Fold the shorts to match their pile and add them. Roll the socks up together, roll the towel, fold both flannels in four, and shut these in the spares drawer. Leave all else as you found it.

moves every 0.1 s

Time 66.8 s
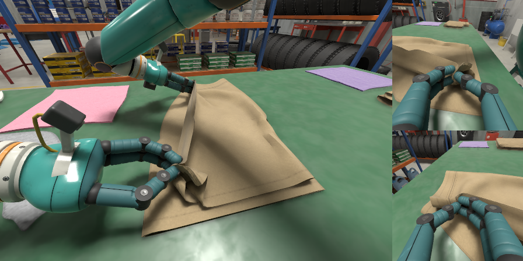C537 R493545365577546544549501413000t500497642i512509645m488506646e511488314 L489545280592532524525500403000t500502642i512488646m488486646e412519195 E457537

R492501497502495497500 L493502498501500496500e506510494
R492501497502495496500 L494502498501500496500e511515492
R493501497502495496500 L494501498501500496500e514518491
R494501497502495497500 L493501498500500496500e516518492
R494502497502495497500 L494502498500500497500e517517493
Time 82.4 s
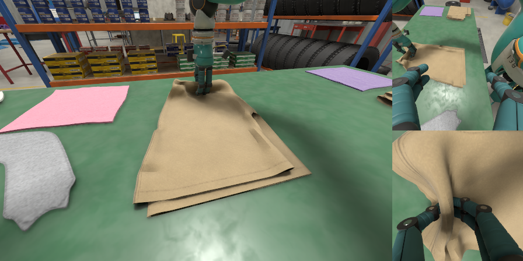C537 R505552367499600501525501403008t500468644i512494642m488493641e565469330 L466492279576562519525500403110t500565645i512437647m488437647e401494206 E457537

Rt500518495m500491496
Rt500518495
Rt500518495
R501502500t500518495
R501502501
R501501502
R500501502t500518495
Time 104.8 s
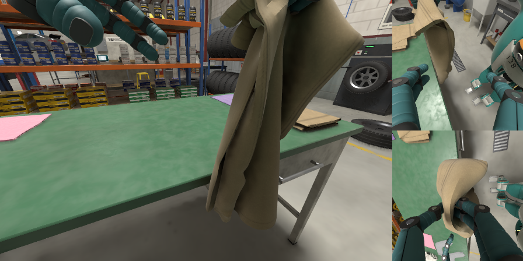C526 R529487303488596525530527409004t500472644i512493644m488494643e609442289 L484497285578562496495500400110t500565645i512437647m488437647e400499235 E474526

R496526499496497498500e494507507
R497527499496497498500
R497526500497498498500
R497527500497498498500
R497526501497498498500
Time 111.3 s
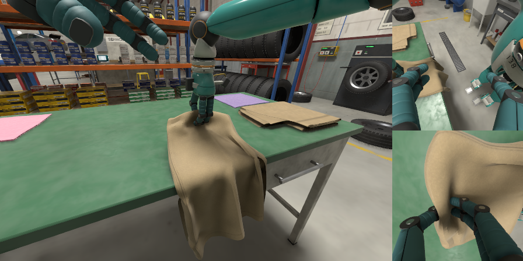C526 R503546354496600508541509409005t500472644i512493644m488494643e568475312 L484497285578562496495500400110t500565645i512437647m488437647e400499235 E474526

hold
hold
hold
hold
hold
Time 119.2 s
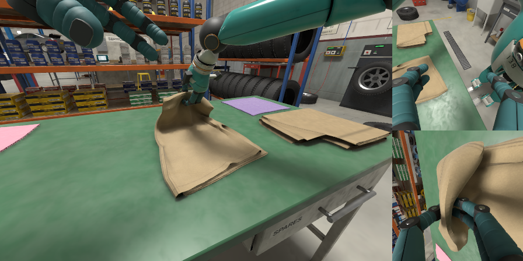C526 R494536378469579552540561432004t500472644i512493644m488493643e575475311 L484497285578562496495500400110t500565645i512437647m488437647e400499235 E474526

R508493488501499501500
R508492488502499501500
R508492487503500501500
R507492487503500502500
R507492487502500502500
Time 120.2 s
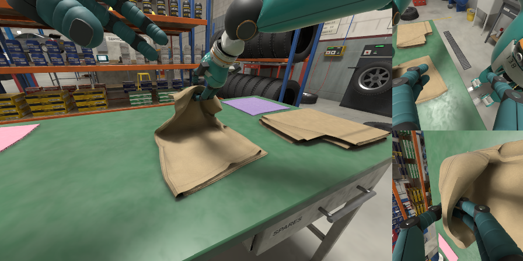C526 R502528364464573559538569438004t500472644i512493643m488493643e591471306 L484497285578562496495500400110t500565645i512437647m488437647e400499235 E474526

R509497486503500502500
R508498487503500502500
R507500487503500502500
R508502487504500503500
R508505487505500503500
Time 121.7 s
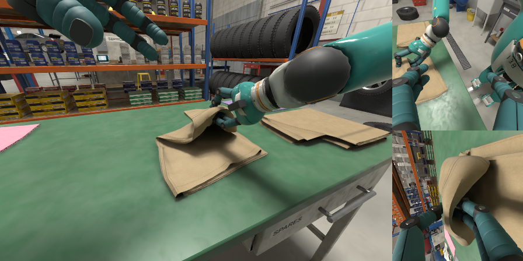C526 R515538343455551573526586456004t500472644i512493643m488493643e610482294 L484497285578562496495500400110t500565645i512437647m488437647e400499235 E474526

R506509489505500503500
R506509491504500502500e504508495
R506509491504500502500e504508495
R506509491504500503500e505510494
R506509491504500503500
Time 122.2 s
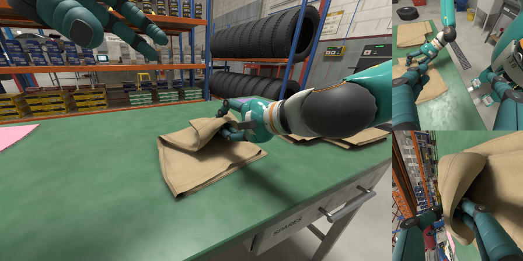C526 R518543338453542577522591464004t500472644i512493643m488493643e613487291 L484497285578562496495500400110t500565645i512437647m488437647e400499235 E474526

R505508491504500502500
R505507492504500502500
R505508492504500502500
R505508493504501502500
R505507493503500502500
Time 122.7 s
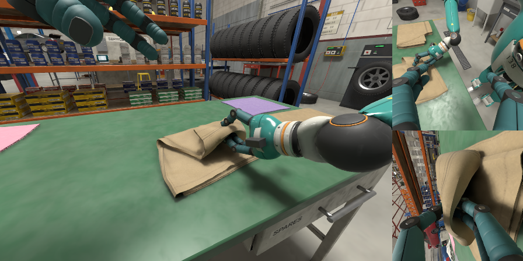C526 R521547334452535580518594471004t500472644i512493643m488493643e615493288 L484497285578562496495500400110t500565645i512437647m488437647e400499235 E474526

R504506494503500502500
R502504496
hold
hold
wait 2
R501500498
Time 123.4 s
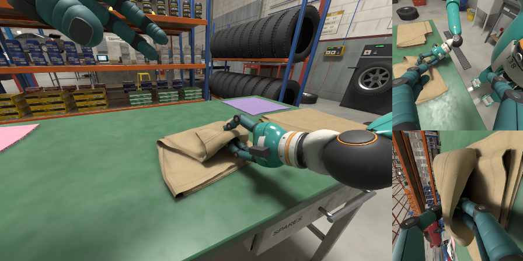C526 R522549332451532581517595473004t500472644i512493643m488493643e616495286 L484497285578562496495500400110t500565645i512437647m488437647e400499235 E474526

R502500497
R503501496
R503501495
R502501495
R502501496
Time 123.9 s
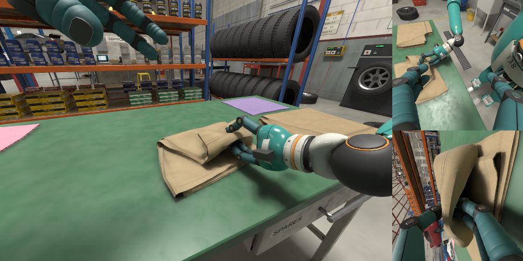C526 R523549330451532581517595473004t500472644i512493643m488493643e617495285 L484497285578562496495500400110t500565645i512437647m488437647e400499235 E474526

hold
hold
hold
Rt500502500
Rt500479501
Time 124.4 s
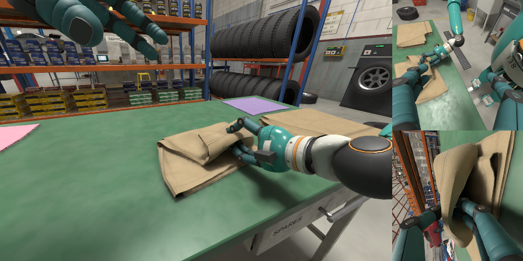C526 R523549329451532581517595473005t500470645i512492643m488492642e617495285 L484497285578562496495500400110t500565645i512437647m488437647e400499235 E474526

Rt500487502
Rt500490502
Rt500495502
Rt500495502
Rt500494501
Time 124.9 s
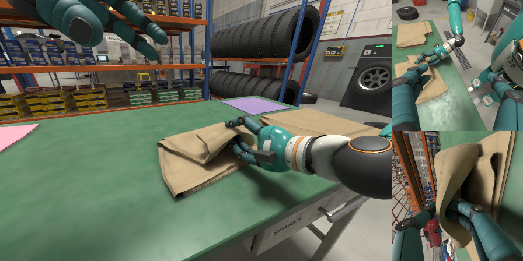C526 R523549329451532581517595473014t500453648i512484638m488484638e617495285 L484497285578562496495500400110t500565645i512437647m488437647e400499235 E474526

Rt500493501
Rt500493501
Rt500493501
Rt500493500
Rt500493500
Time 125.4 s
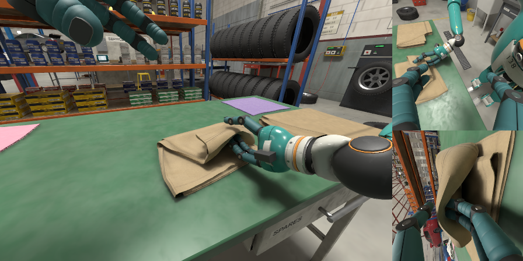C526 R523549329451532581517595473024t500443649i512484638m488484638e617495285 L484497285578562496495500400110t500565645i512437647m488437647e400499235 E474526

Rt500492499
R500499499499500500500t500511500i500530508m500530509
R502499498497500499500t500516497i500569505m500569506
R503498496496500498500t500511497i500579500m500574503
R503497494495500497500i500545501m500543501
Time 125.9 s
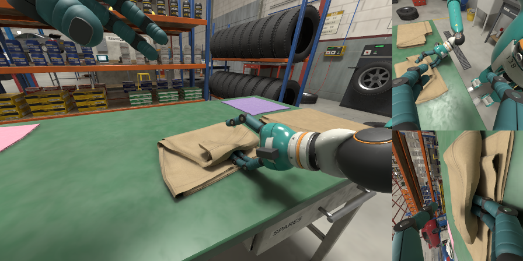C526 R524547328451535580518594470071t500453647i512541646m488540646e618493285 L484497285578562496495500400110t500565645i512437647m488437647e400499235 E474526

R504499494494500496500m500518499
R506505492493500496500i500509501m500509500
R506503493493500496500m500509500
R505501493493500496500i500509500
R504501494494500496500m500509499
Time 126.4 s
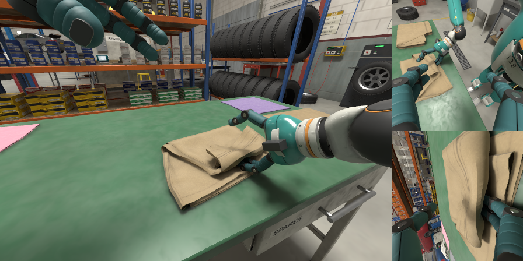C526 R526547325454548575525588459080t500451646i512548647m488548647e619486286 L484497285578562496495500400110t500565645i512437647m488437647e400499235 E474526

R504500494493500496500i500507499
R504499494493500495500
R504499494493500495500
R504499495492500495500i500503500m500503500
R503499495492500496500i500501500m500501500
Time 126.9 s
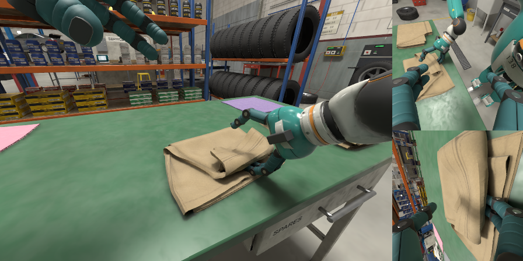C526 R528547322459562567532579447085t500451646i512553646m488553646e619480287 L484497285578562496495500400110t500565645i512437647m488437647e400499235 E474526

R503498495493500496500
R503498495493500495500i500496500m500496500
R502498495492500495500i500495501m500495501
R502498496492500495500
R502498497492499495500i500497500
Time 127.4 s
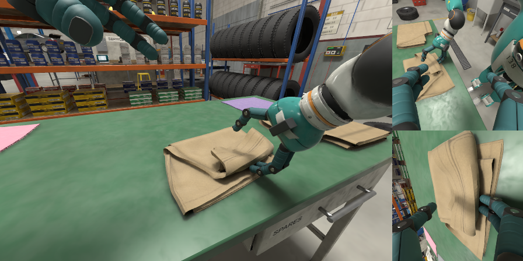C526 R529546319465574558538567437081t500451646i512549647m488549647e618474288 L484497285578562496495500400110t500565645i512437647m488437647e400499235 E474526

R501498497492499495500
R501497498492500495500
R501497500492500495500
R500496501492500495500
R500493501492500495500
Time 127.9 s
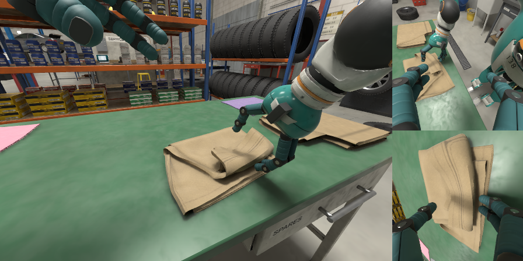C526 R530544318472585545544553428080t500451646i512548646m488548647e616469290 L484497285578562496495500400110t500565645i512437647m488437647e400499235 E474526

R499491501492500495500
R499489501492500495500
R500487501492500495500
R500486501492500494500
R500487501492500495500
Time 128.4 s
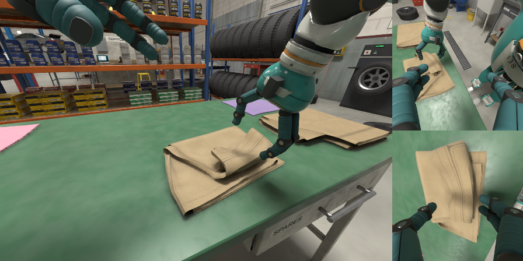C526 R530538318481593532548537421080t500451646i512548646m488548647e613464293 L484497285578562496495500400110t500565645i512437647m488437647e400499235 E474526

R499487501493500495500
R499488501494500496500
R499489502495500497500
R499489503496500497500
R497489505496500497500
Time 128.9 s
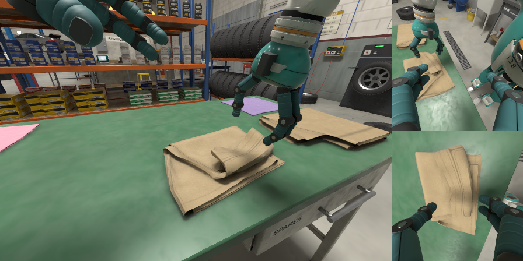C526 R530531319487597522550525417080t500451646i512548646m488548647e609461295 L484497285578562496495500400110t500565645i512437647m488437647e400499235 E474526

R496489507496500498500
R496490508497500498500
R496490509497500498500
R496491509497500498500
R495490509497500498500
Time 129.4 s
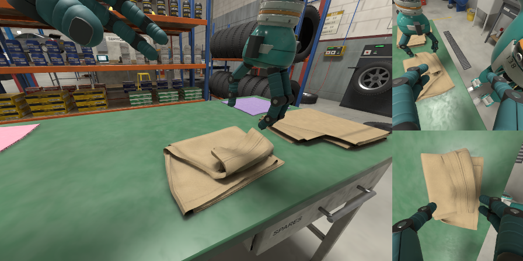C526 R527526323491598515551518416080t500451646i512548646m488548647e605460298 L484497285578562496495500400110t500565645i512437647m488437647e400499235 E474526

R495491510497500498500e490495506
R495491511497500498500
R495492511497500498500
R496492510498500498500
R496492510498500499500
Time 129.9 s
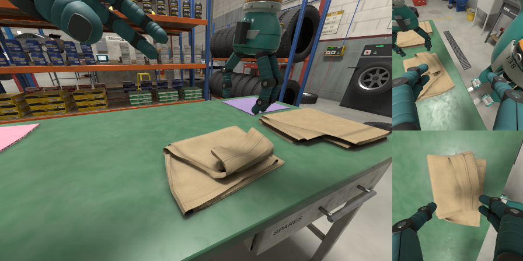C526 R525520329494599510552512415080t500451646i512548646m488548647e599458301 L484497285578562496495500400110t500565645i512437647m488437647e400499235 E474526

R496493509498500499500
hold
hold
hold
R501504499499500499500t500493500i500507501m500507500
R502507498497499498500t500484500i500516501m500515500
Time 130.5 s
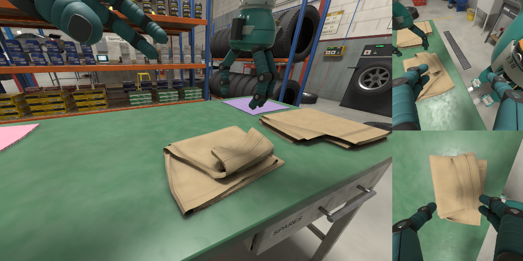C526 R524520330495600508552509415082t500450646i512549647m488549647e597459302 L484497285578562496495500400110t500565645i512437647m488437647e400499235 E474526

R503509497496499497500t500484500i500519500m500519499
R503510497496499497500t500488500m500514499
R503511497496499497500t500492499
R503512497495498497500t500494500
R502512497495498497500
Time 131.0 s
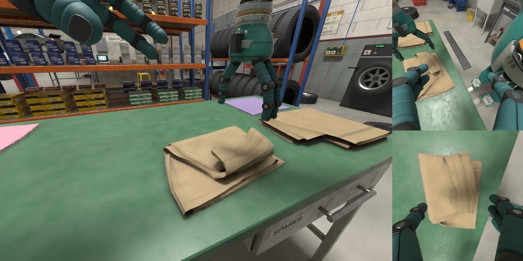C526 R526526329501600499554499416119t500431646i512567647m488567646e595461304 L484497285578562496495500400110t500565645i512437647m488437647e400499235 E474526

R502512497495499497500t500499500
R503513497495498496500t500501500
R503514497495498496500
R502514497495498496500
R503514497495499496500
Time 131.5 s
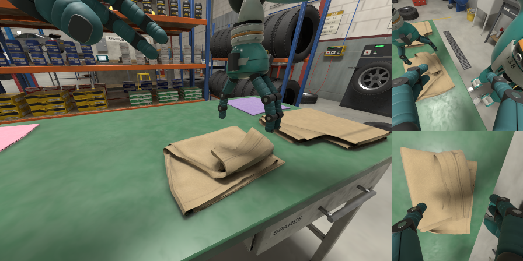C526 R528533327508599490557487419120t500431646i512567647m488568646e591465306 L484497285578562496495500400110t500565645i512437647m488437647e400499235 E474526

R502515497495499497500
R502515497496499498500
R502517497498499498500
R502518498
R502519498
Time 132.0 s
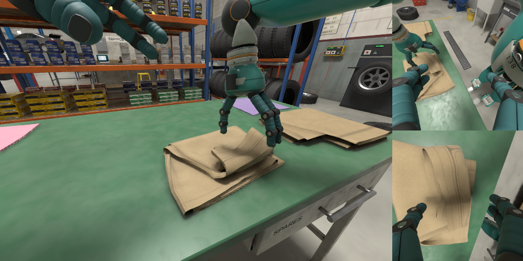C526 R529542325512598484557480421120t500431646i512567647m488568646e589470307 L484497285578562496495500400110t500565645i512437647m488437647e400499235 E474526

R501519498e500505499
R501516498
R502512497
R503509496
R503503496500500501500
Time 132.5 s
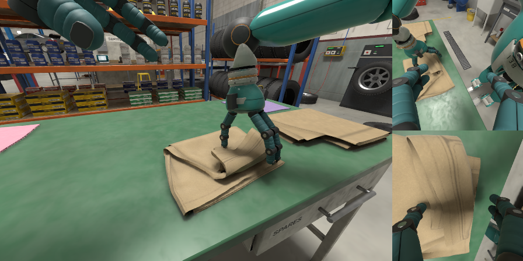C526 R530550324512598484557480421120t500431646i512567647m488568646e589474307 L484497285578562496495500400110t500565645i512437647m488437647e400499235 E474526

R504501494
R505500492
R507500491
R508500490
R508500489
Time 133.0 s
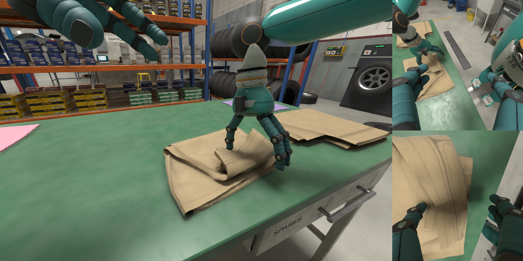C526 R533551319512598484557480421120t500431646i512567647m488568646e593473305 L484497285578562496495500400110t500565645i512437647m488437647e400499235 E474526

R508499489
R508500488
R509501488t500501500
R509500489
R507500490
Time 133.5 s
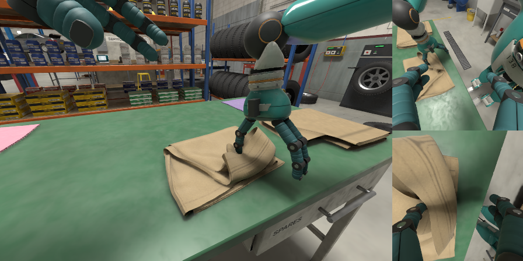C526 R538550313511598484557480420121t500430645i512567647m488568646e599471302 L484497285578562496495500400110t500565645i512437647m488437647e400499235 E474526

R504500493t500502500
hold
hold
hold
hold
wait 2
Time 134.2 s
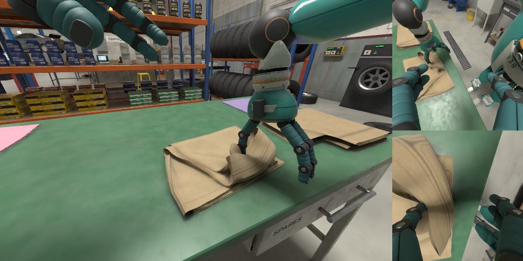C526 R538550311511598484557480421120t500431645i512567647m488568646e600471302 L484497285578562496495500400110t500565645i512437647m488437647e400499235 E474526

R502499497
R504497495t500502501
R505496493
R506496492
R506496492
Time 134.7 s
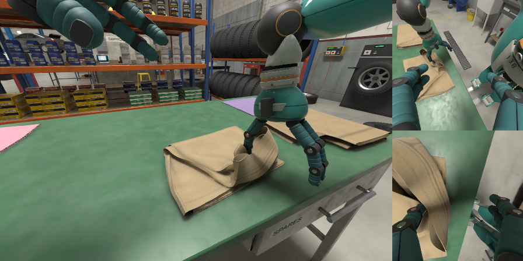C526 R541549308512598484557480420119t500432646i512567647m488568646e602470300 L484497285578562496495500400110t500565645i512437647m488437647e400499235 E474526

R506496492
R506496491
R506497490
R507498490t500499500
R507498490
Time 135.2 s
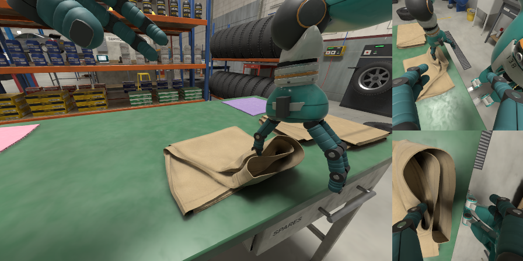C526 R544547302512598484557480421119t500432646i512567647m488568646e606467298 L484497285578562496495500400110t500565645i512437647m488437647e400499235 E474526

R507499490
R508499489
R508499489
R507499489
R507500489
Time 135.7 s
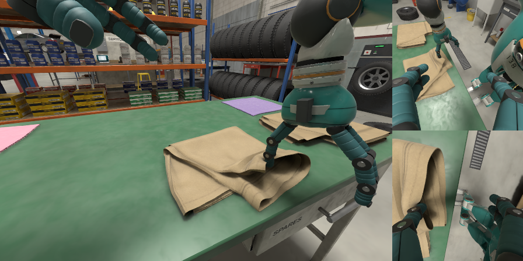C526 R549546296512598484557480421119t500431646i512567647m488568646e610466295 L484497285578562496495500400110t500565645i512437647m488437647e400499235 E474526

R508500489
R508500489e507493494
R508500489
R506499490
R506500490
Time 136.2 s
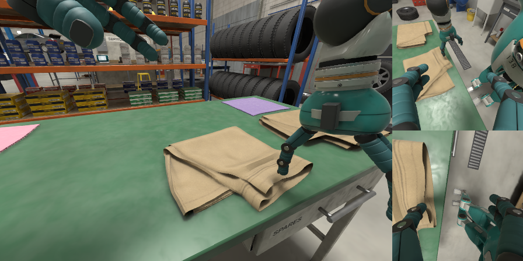C526 R552546290512598484557480421119t500431646i512567647m488568646e614463291 L484497285578562496495500400110t500565645i512437647m488437647e400499235 E474526

R507500490
R507500490
R506500491
R505500492
R505500493
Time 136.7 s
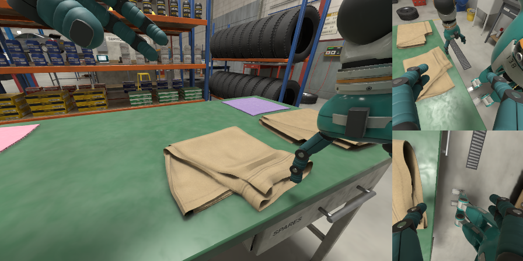C526 R556546285512598484557480421119t500431646i512567647m488568646e617461288 L484497285578562496495500400110t500565645i512437647m488437647e400499235 E474526

R505500493
hold
hold
hold
R500498500t500508500i500492500m500491500 L499500501498496501500t500491500i500508500m500508500
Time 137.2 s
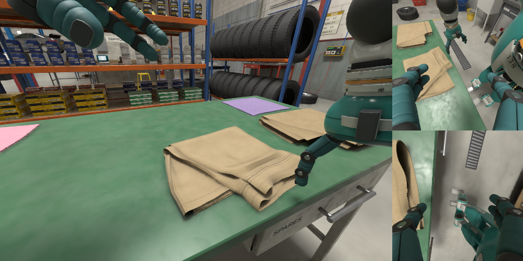C526 R557546284512598484557480421119t500431646i512567647m488567646e618461287 L484497285578562496496499400110t500564645i512437647m488438647e400499235 E474526

R500496500t500512500i500488500m500487500 L497500501496493501500t500487500i500512500m500511500
R500495500501501500500i500488500m500488500 L496500501495491501500i500512500m500511500
R499495501t500507500i500489500m500488500 L497500501494491502500t500493500i500512500m500511500
R499494501500501501500t500505500i500488500m500488500 L497500501494491502500t500496500i500511500m500511500
R499494501500501501500t500504500i500488500m500488500 L496500502494490502500t500496500i500505500m500504500
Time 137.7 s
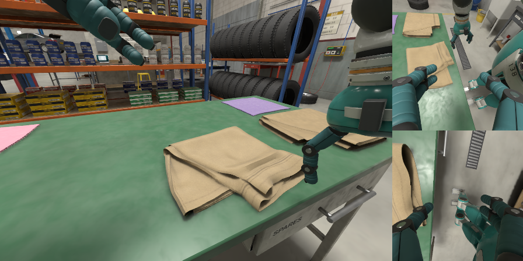C526 R556543284511598484556481420087t500445646i512549647m488548646e619459286 L482497286576565503513489401079t500551645i512455647m488454647e398497233 E474526

R498495500t500506499i500495500m500495500 L496500502494489502500t500494500i500505500m500504500
R498495501t500507499i500495500m500495500 L496500502494489502500t500498501i500501500m500501500
R498494501501501500500t500509500 L495501502494489502500t500497501i500507500m500507500
R498494502t500499500 L495500502493489502500t500499500i500501500m500503500
R497494502t500507500i500491499m500491499 L496500502493489501500t500496500
